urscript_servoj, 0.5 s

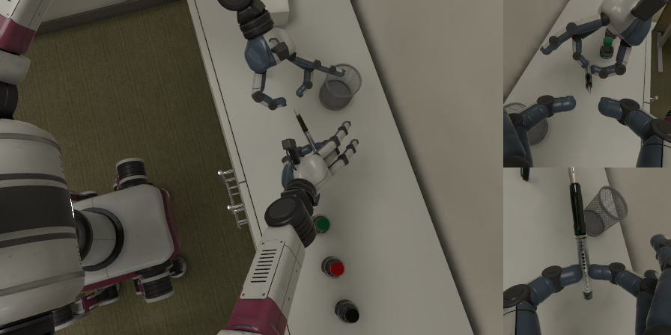R joints 137 17 39 96 -5 -1 -2, 692 16 128, 49 63 -60, 83 -13 54, 4, tips 0 -14 128, 23 77 145, 0 8 130, -23 77 145. L joints 127 46 63 92 -30 -39 26, 661 101 195, 25 -78 -57, -97 -22 -12, 23, tips 0 21 129, 23 -103 129, 0 -19 131, -23 -103 129. Torso joints 152. Camera 505 -141 918, 5 18 -98, 96 -27 0
servoj([2.3893, 0.3007, 0.6797, 1.6832, -0.0953, -0.0148, -0.0273]) # right
rq_move(246) # right
set_thumb([0.000, -0.014, 0.128]) # right
set_index([0.023, 0.077, 0.145]) # right
set_middle([0.000, 0.008, 0.130]) # right
set_ring([-0.023, 0.077, 0.145]) # right
servoj([2.2214, 0.7956, 1.0989, 1.6056, -0.5216, -0.6728, 0.4587]) # left
rq_move(209) # left
set_thumb([0.000, 0.021, 0.129]) # left
set_index([0.023, -0.103, 0.129]) # left
set_middle([0.000, -0.019, 0.131]) # left
set_ring([-0.023, -0.103, 0.129]) # left
set_torso([0.152])

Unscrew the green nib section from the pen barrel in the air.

servoj([2.3800, 0.3003, 0.6808, 1.6786, -0.0967, -0.0155, -0.0290]) # right
rq_move(255) # right
set_thumb([0.000, -0.006, 0.124]) # right
set_middle([0.000, -0.004, 0.122]) # right
servoj([2.0497, 0.7538, 1.2708, 1.5880, -0.7286, -0.6391, -0.1440]) # left
rq_move(228) # left
set_thumb([0.000, 0.018, 0.128]) # left
set_index([0.023, -0.102, 0.130]) # left
set_middle([0.000, -0.015, 0.129]) # left
set_ring([-0.023, -0.102, 0.129]) # left
set_torso([0.153])
